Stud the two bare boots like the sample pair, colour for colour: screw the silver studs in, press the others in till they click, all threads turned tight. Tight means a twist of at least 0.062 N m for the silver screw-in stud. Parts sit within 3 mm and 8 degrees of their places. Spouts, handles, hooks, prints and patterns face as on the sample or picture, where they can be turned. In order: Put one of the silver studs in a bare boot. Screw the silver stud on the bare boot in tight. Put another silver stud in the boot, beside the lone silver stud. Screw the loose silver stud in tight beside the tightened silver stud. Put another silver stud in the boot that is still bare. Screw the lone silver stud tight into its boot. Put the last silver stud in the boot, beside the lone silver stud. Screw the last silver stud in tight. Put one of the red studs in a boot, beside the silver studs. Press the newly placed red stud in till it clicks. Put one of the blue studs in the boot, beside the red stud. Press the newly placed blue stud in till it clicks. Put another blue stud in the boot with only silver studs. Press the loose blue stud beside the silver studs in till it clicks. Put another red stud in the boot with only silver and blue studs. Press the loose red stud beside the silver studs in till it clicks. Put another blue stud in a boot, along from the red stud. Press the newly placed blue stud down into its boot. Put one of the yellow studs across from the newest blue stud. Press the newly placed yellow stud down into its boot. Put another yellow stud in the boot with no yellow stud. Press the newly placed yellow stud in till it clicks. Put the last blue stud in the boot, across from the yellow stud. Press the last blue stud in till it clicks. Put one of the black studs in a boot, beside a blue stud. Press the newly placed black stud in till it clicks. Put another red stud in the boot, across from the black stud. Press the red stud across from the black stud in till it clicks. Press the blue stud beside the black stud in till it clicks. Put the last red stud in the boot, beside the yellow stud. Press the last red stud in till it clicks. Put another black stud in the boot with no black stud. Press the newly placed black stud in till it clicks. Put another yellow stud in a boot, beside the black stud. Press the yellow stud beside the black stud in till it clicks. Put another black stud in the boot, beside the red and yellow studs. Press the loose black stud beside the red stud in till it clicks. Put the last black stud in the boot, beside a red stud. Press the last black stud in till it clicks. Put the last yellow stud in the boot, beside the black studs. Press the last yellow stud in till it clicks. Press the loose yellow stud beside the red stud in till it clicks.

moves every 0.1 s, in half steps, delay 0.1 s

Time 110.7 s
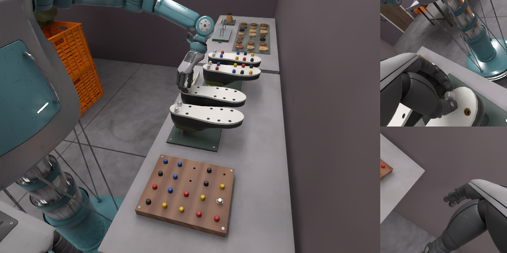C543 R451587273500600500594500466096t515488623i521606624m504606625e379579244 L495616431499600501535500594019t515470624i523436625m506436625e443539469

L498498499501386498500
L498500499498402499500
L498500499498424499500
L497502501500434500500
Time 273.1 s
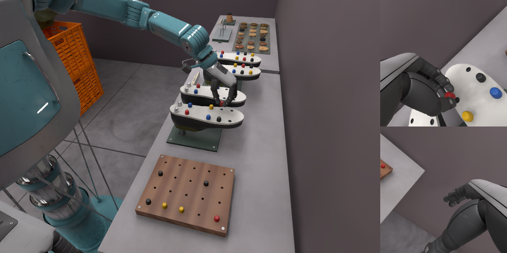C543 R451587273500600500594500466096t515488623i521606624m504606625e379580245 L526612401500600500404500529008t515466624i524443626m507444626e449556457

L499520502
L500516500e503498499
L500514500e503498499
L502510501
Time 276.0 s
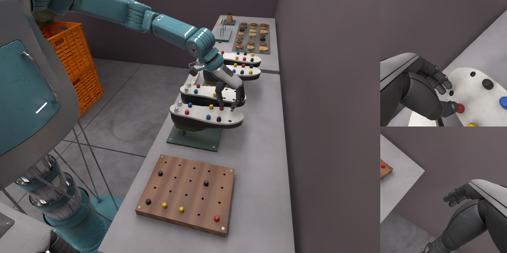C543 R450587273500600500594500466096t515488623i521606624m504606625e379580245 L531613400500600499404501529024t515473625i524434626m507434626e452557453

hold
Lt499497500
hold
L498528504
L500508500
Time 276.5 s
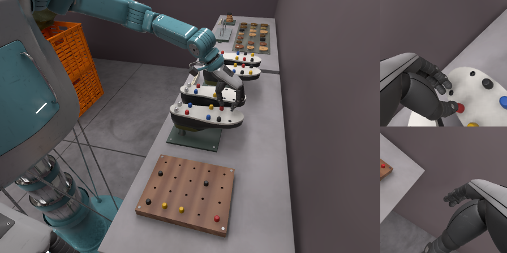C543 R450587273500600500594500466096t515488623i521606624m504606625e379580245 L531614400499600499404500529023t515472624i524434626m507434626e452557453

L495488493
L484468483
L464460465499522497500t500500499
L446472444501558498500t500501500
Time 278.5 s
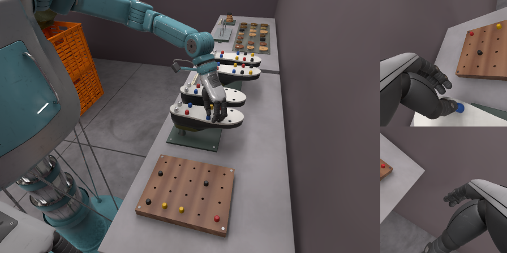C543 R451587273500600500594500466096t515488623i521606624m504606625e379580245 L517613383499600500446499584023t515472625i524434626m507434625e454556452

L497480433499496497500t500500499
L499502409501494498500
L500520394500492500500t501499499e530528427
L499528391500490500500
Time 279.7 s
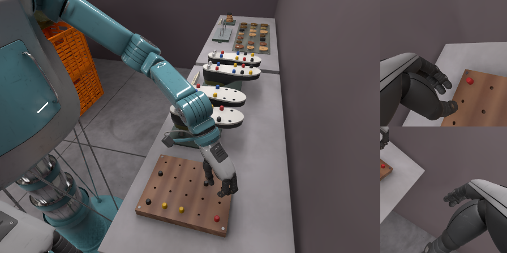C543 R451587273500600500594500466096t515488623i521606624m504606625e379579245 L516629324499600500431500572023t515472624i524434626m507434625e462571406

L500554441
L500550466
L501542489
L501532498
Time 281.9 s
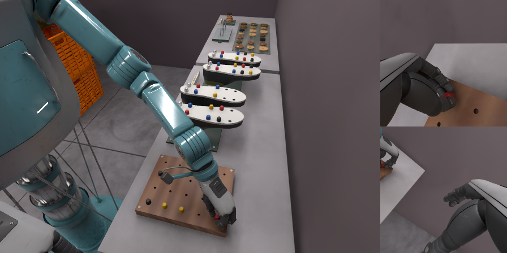C543 R451587273500600500594500466096t515488623i521606624m504606625e379579245 L516642313500600500429500570008t516465624i524443625m506442626e457571385

L503448524
L508438552500494500500e525496581
L513436577499490502500
L515438594499488502500
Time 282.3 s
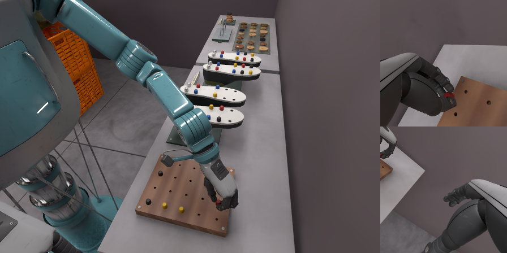C543 R451587273500600500594500466096t515488623i521606624m504606625e379580245 L517631321501600500427500568008t516466624i524443625m506442625e460571395

L516444602500488500500
L516452606500486500500
L515456608501484503500
L517460609501482503500
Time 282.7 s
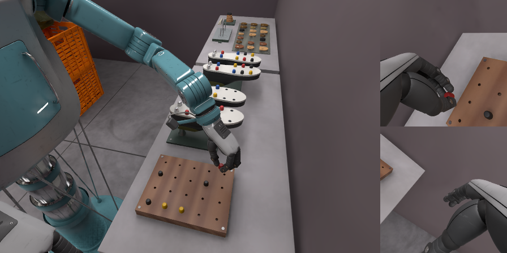C543 R451587273500600500594500466096t515488623i521606624m504606625e379580245 L521619346500600500420500559008t516466624i524443625m506442625e462569421

L517464609500482500500
L516468610500482500500
L516470610502482501500
L518472611502480501500e483464575
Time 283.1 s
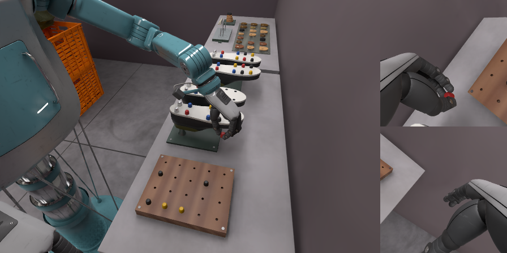C543 R451587273500600500594500466096t515488623i521606624m504606625e379580245 L523612366500600500413500550008t516466624i524443625m506442625e459566435

L519476612500480500500
L518480614500482500500
L517484613500482500500
L517490613500482500500
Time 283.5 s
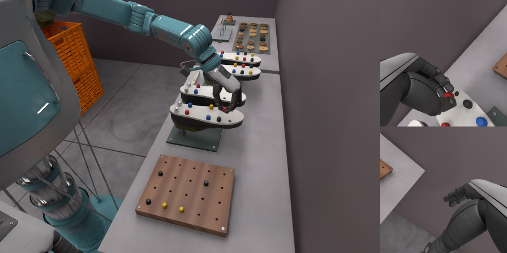C543 R451587273500600500594500466096t515488623i521606624m504606625e379580245 L527607390500600500407500537008t516466624i524443625m506442625e454558450

L518496614502484501500
L517508604502484501500
L513518586500486500500
L507524554500488500500
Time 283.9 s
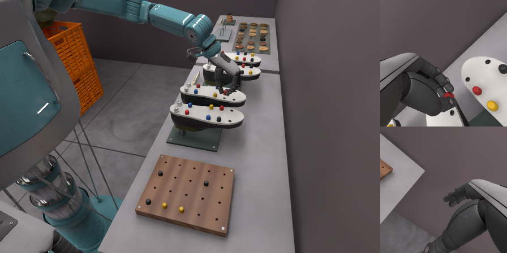C543 R451587273500600500594500466096t515488623i521606624m504606625e379580245 L530608412500600500403500526008t516466624i524443625m506442625e448552460

L504526527500490500500
L502520510500492500500t499494498
hold
hold
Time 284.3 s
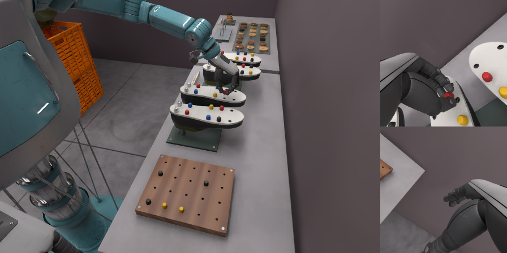C543 R451587273500600500594500466096t515488623i521606624m504606625e379580245 L531612418500600500402500519008t515465624i524443625m506442625e446552462

hold
L499510497
L499520497
L498522499
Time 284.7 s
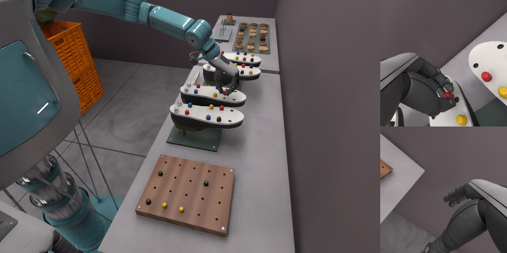C543 R451587273500600500594500466096t515488623i521606624m504606625e379580245 L531613418500600500402500519008t515465624i524443625m506442625e446552461

L500516500
L501512498
L501510498
L500506500
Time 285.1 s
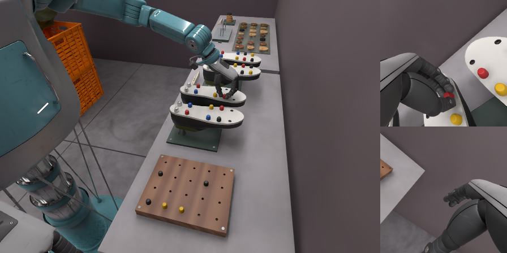C543 R451587273500600500594500466096t515488623i521606624m504606625e379580245 L531617418500600500402500519008t515465624i524443625m506442625e446554461

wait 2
Lt500497500i499501500m500501500
Lt500501500i500501500m500501500
Li500499500m500499500
Lt500502500i500498500m500498500
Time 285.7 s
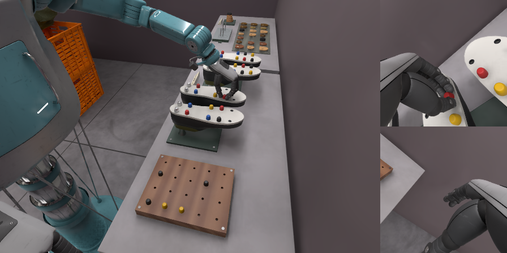C543 R451587273500600500594500466096t515488623i521606624m504606625e379580245 L531617418500600500402500519009t515466624i524443625m506441625e446554460

Lt500502500i500497500m500497500
Lt500503500i500497500m500497500
Lt500504500i500494500m500496500
Lt500504500m500496500
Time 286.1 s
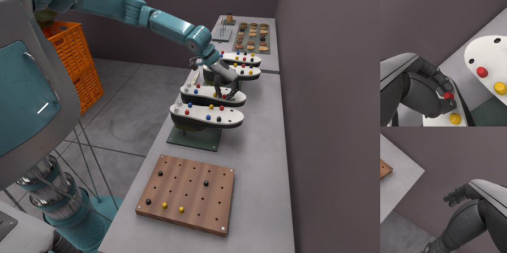C543 R451587273500600500594500466096t515488623i521606624m504606625e379580245 L531617418500600500402500519015t515469624i524440625m506438625e446554460

hold
Li500498500
L500492500
L500480500
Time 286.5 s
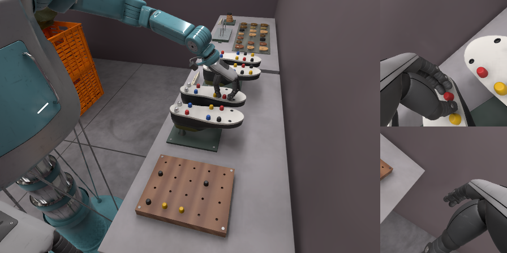C543 R451587273500600500594500466096t515488623i521606624m504606625e379580245 L531617418500600500402500519022t515472624i524435625m506435625e446554460

L504474500
L511476497
L518486496
L525498495
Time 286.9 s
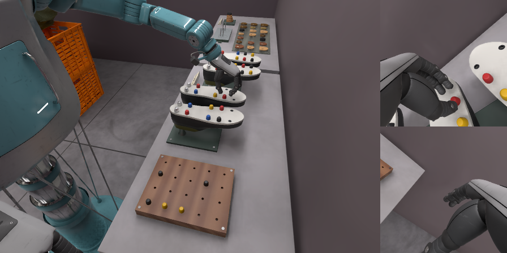C543 R451587273500600500594500466096t515488623i521606624m504606625e379580245 L532612418500600500402500519022t515472624i524435625m506435625e447553461

L522510498
L510522498
L499530502
L496538503t500499500
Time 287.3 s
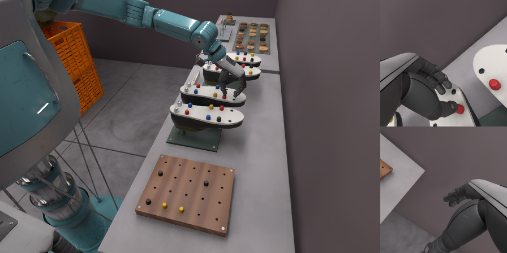C543 R451587273500600500594500466096t515488623i521606624m504606625e379580245 L536613417500600500402501519023t515473624i524435625m506435625e449555458

L495542504t500499500
L495542504
hold
Lt500499501
hold
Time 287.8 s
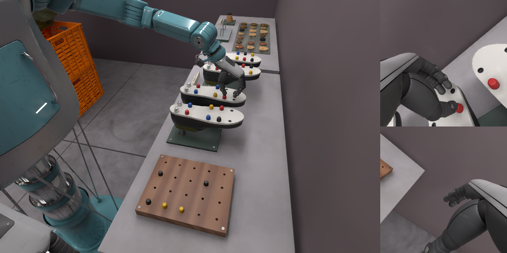C543 R450587273500600500594500466096t515488623i521606624m504606625e379580245 L535614417500600499402500519022t515472624i524435625m506435625e449555457

L498538504
L499518502
L499498497t500500501
L498478483e502486505
L488462462499502497500t501501501
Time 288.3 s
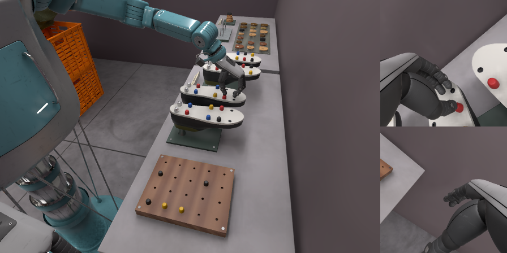C543 R451587273500600500594500466096t515488623i521606624m504606625e379580245 L535614417499600500402499519021t515471624i524435625m506435625e450555457

L476464435501506498500
L468478411501510498500t500500499
L467494396500516500500t500500499
L463504394500518500500
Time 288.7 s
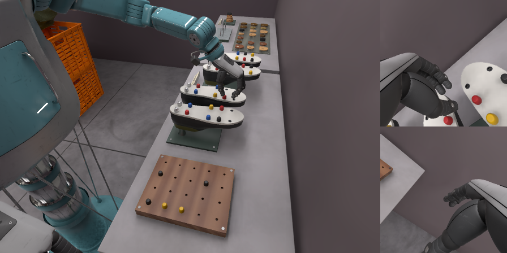C543 R451587273500600500594500466096t515488623i521606624m504606625e379580245 L531607404500600500403500523022t515472625i524435625m506435625e451554456

L462514393500520500500
L463522394500520500500
L465532395499522502500
L466538398499522502500
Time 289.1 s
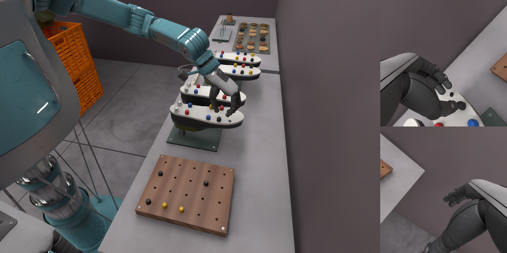C543 R451587273500600500594500466096t515488623i521606624m504606625e379580245 L523610379500600500408500538022t515472624i524435625m506435625e455563444

L466544402500522500500
L467550405498522499500e508530443
L468556408498520499500
L470562412500518500500
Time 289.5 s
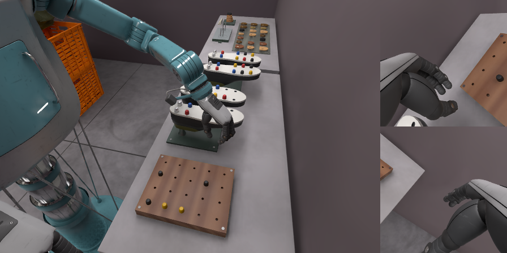C543 R451587273500600500594500466096t515488623i521606624m504606625e379580245 L517619361500600500414500551022t515472624i524435625m506435625e457568435

L472570421500516500500
L477572433500514500500
L483566455500508500500
L491554475498504499500
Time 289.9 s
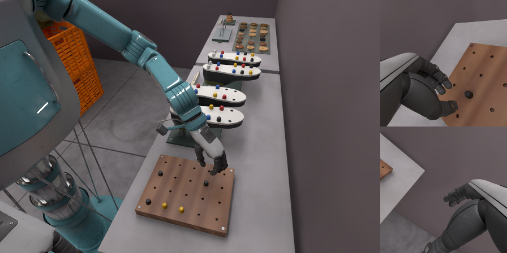C543 R451587273500600500594500466096t515488623i521606624m504606625e379579245 L511633344499600500421499561022t515472624i524435625m506435625e456575421

L496542491
L498532499
hold
L502506501
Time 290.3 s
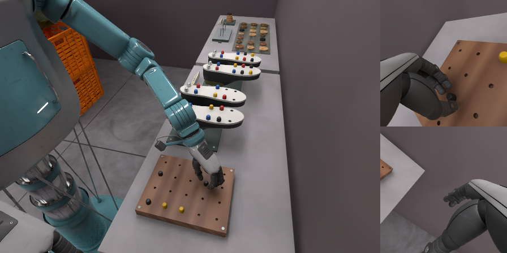C543 R451587273500600500594500466096t515488623i521606624m504606625e379579245 L510642341500600500422500562022t515472624i524435625m506435625e454578417

hold
hold
L500498500
Lt500496500i500504500m500505500
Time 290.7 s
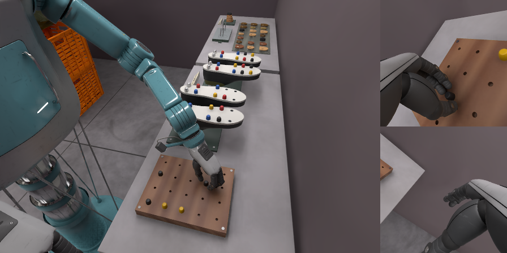C543 R451587273500600500594500466096t515488623i521606624m504606625e379579245 L510643341500600500422500562022t515472624i524435625m506435625e454578416

L500502500
Lt500496500i500504500m500505500
L499502497t500496500i500504500m500505500
Li500504500m500505500
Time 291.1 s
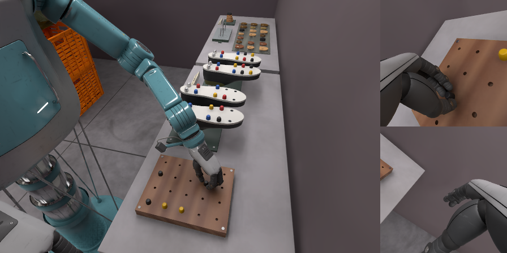C543 R451587273500600500594500466096t515488623i521606624m504606625e379579245 L510643341500600500422500562013t515468624i524439625m506440625e454578416

Lt500496500i500504500m500505500
Lt500501500i500505500m500499500
Li500505500
Lt500496499i499501500m500503499
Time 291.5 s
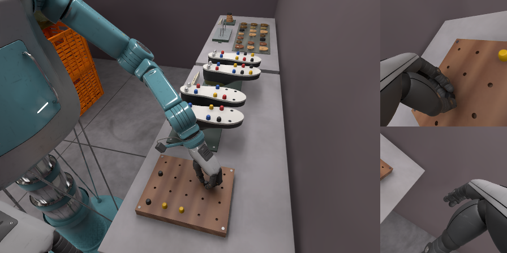C543 R451587273500600500594500466096t515488623i521606624m504606625e379579245 L510643340500600500422500562010t515468625i524444626m506442626e454578416

Lt501491498i499500499m500505499
L499496502t501493499m500504499
L499488502i500501499
L502472505t500495499i500503499
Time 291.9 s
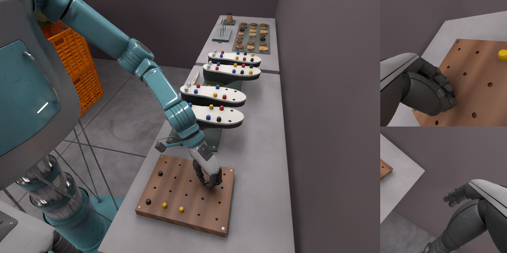C543 R451587273500600500594500466096t515488623i521606624m504606625e379579245 L510643341500600500422500562008t516466625i524442625m506443626e454578416

L505456512
L509440530500498500500
L514428550500494500500e515468553
L519424567500490500500t500494498m500504498e513462566
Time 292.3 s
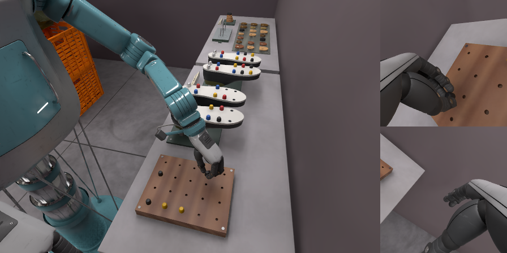C543 R451587273500600500594500466096t515488623i521606624m504606625e379579245 L512630347500600500421500561008t516466625i524443625m506443626e456574424

L522426578500488500500t500493498
L523432585502486501500
L524438590502484501500
L526446596500484500500
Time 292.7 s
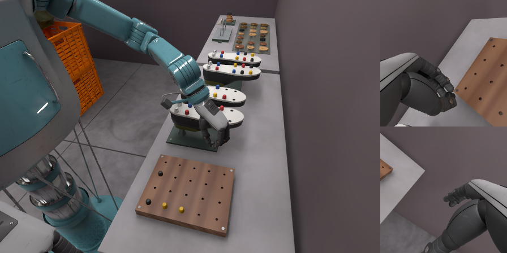C543 R451587273500600500594500466096t515488623i521606624m504606625e379580245 L516617362500600500416500554008t516466625i524443625m507443626e457568435

L527452598499484502500
L529458599499482502500
L528464601502482501500
L529472604502482501500
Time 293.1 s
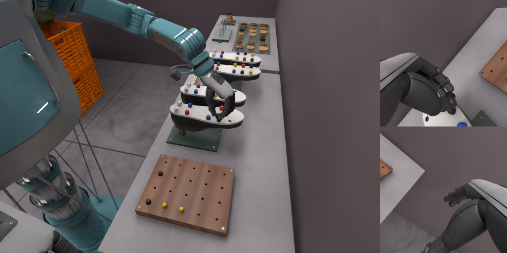C543 R451587273500600500594500466096t515488623i521606624m504606625e379580245 L521607382500600499410500543008t516466625i524443625m507443626e454560449

L529480606500482500500
L531486607500482500500
L531492607500482500500
L529502606500482500500e480466533
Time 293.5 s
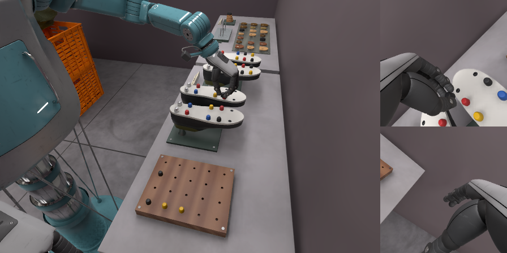C543 R451587273500600500594500466096t515488623i521606624m504606625e379580245 L528603408500600499404500529008t516466625i524443625m507443626e448551461

L529512606503482499500
L526520600503484499500
L523530585500486500500
L517534561500488500500
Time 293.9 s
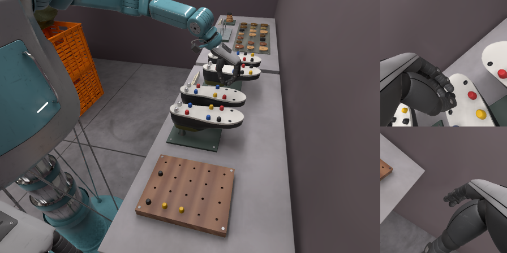C543 R451587273500600500594500466096t515488623i521606624m504606625e379579245 L533606426500600500402500519008t516466625i524443625m507443626e446547464

L509532534500488500500
L504522514501492498500
L503510504501496498500
hold
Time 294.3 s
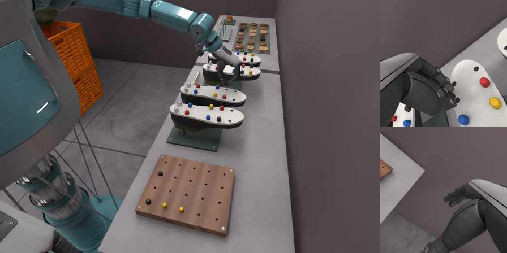C543 R451587273500600500594500466096t515488623i521606624m504606625e379579245 L535612433500600500401500512008t516466625i524443625m507443626e445548464

hold
hold
L498510499
L499520502
L499522502
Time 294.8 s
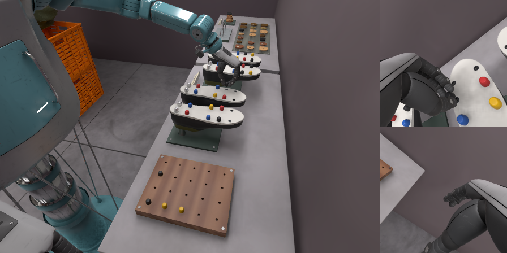C543 R451587273500600500594500466096t515488623i521606624m504606625e379579245 L535613433500600500401500512008t516466625i524443625m507443626e445549464

L500516500
L500512500
L500510500
hold
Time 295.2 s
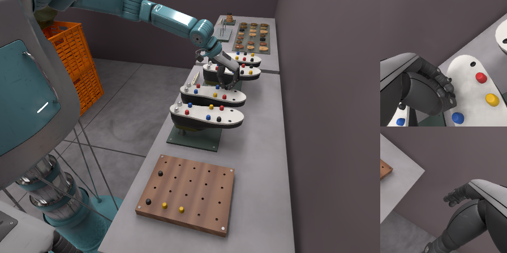C543 R451587273500600500594500466096t515488623i521606624m504606625e379579245 L535617433500600500401500512008t516466625i524443625m507443626e445551463

hold
Lt499495499
Lt500498500i500501500m500501500
Lt500501500i500499500m500499500
Lt500501500i500498500
Lt500502500i500498500m500498500
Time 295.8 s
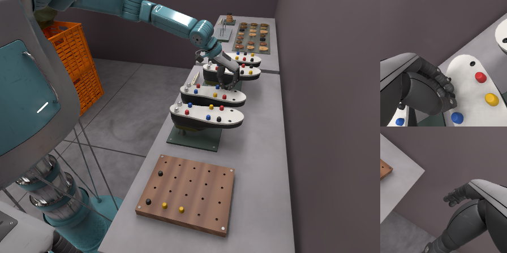C543 R451587273500600500594500466096t515488623i521606624m504606625e379579245 L535617433500600500401500512010t516467625i524442625m507442626e445551463

Lt500503500i500497500m500497500
Lt500505500i500494500m500492500
Lt500505500
Lm500496500
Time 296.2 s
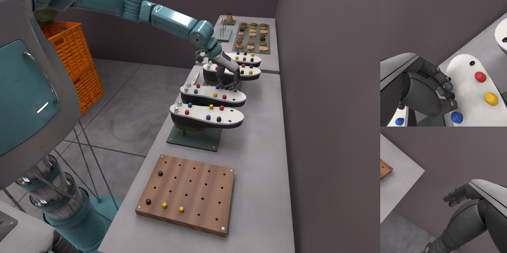C543 R451587273500600500594500466096t515488623i521606624m504606625e379579245 L535617433500600500401500512019t516470625i524437625m507437626e445551463

Lt499503499
L500498500
L500488500t499500500
L502476501
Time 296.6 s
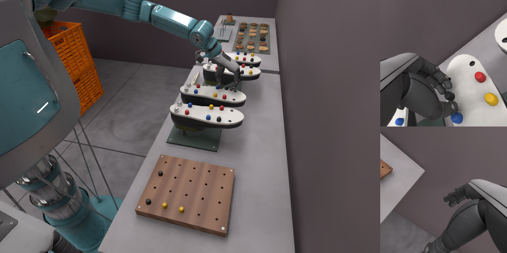C543 R451587273500600500594500466096t515488623i521606624m504606625e379579245 L535617433500600500401500512023t515473624i524435625m507434626e445551463

L509474500t500499500
L514480499
L522492496
L525502495
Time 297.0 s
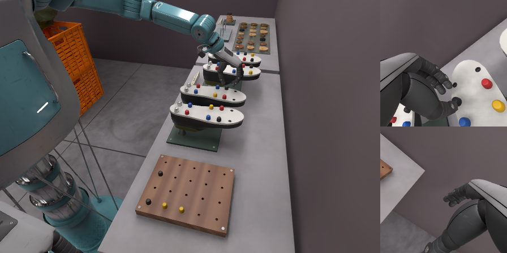C543 R451587273500600500594500466096t515488623i521606624m504606625e379579245 L537612433500600500401500512023t515472624i524435625m507434626e446549463

L515518497
L504528502
L498534504
L495544504t500500501
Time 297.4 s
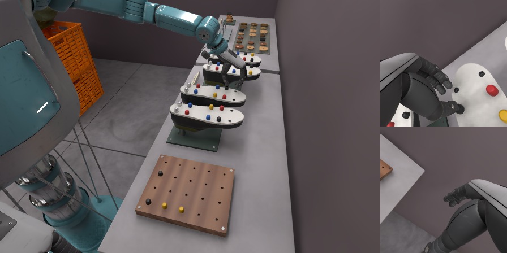C543 R450587273500600500594500466096t515488623i521606624m504606625e379579245 L540613433501600500401501512022t516472624i524435625m507434626e448552460

L495546504
hold
hold
Lt499502502
hold
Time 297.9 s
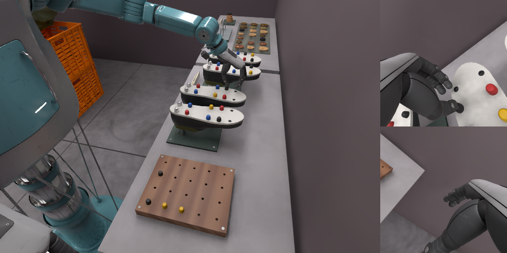C543 R450587273500600500594500466096t515488623i521606624m504606625e379579245 L540614433501600499401501512021t516470624i524435625m507434626e449552459

L498532504t498502502
L497510501t498503501
L496488491
L489468474
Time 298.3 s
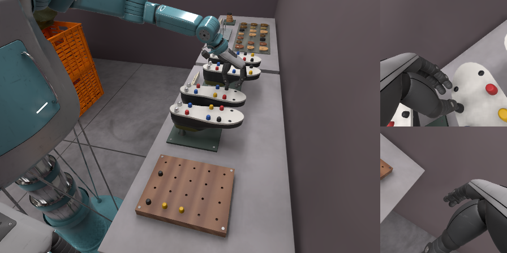C543 R451587273500600500594500466096t515488623i521606624m504606625e379579245 L539613432499600500401499512021t515470625i524435625m507434626e449552459

L478456448501502498500t500501500
L464468419500508500500
L458486400500514500500t501499499
L455498394500516500500e508510489
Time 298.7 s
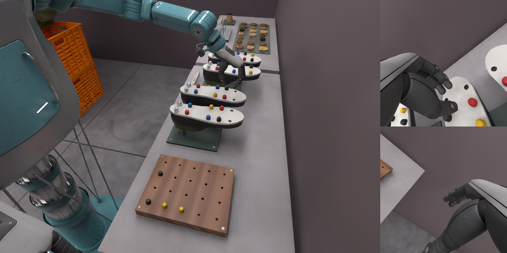C543 R451587273500600500594500466096t515488623i521606624m504606625e379579245 L533607417500600500401500517023t514472625i524435625m507434626e448551460

L455506394498518499500
L455508394498520499500
L455514394499520502500
L454518396499522502500
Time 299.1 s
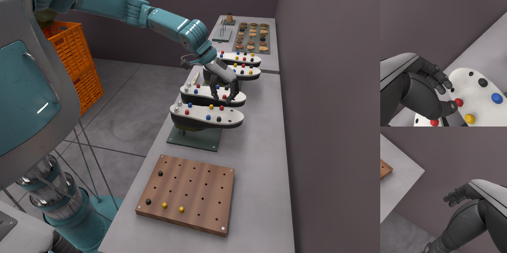C543 R451587273500600500594500466096t515488623i521606624m504606625e379580245 L525608397501600500404500529022t515472624i524435625m507434626e450554457

L455520397500524500500
L455522397500524500500
L455524397500524500500
L455528397500524500500
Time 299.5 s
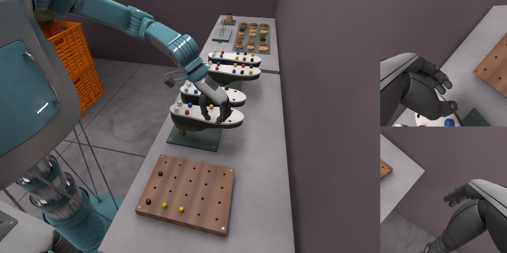C543 R451587273500600500594500466096t515488623i521606624m504606625e379580245 L515612375500600500410500544022t515472624i524435625m507434626e453562448

L455530397500524500500e515530442
L457532398500522500500
L456532399500522500500
L455536401499522502500
